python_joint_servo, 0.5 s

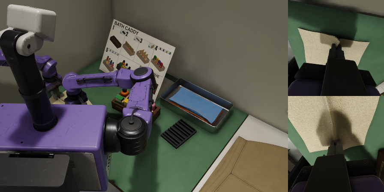R joints 86 11 76 91 -68 -90 57, 440 41 32, 0 0 -100, 77 -64 0, 5. L joints 114 20 33 85 110 58 -106, 556 182 32, 0 0 -100, 77 -64 0, 5. Torso joints 720. Base. Camera -469 -301 1062, 71 2 -70, 3 -100 0
right.servo_j([1.496, 0.195, 1.333, 1.587, -1.186, -1.570, 0.997])
right.gripper.move(0.005)
left.servo_j([1.990, 0.351, 0.579, 1.478, 1.919, 1.007, -1.843])
left.gripper.move(0.005)
torso.move(0.720)
base.move(0.000, 0.000, 0.000)

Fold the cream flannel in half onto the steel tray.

right.servo_j([1.602, 0.218, 1.397, 1.639, -1.040, -1.679, 1.047])
right.gripper.move(0.004)
left.servo_j([2.129, 0.383, 0.593, 1.532, 1.937, 1.127, -1.901])
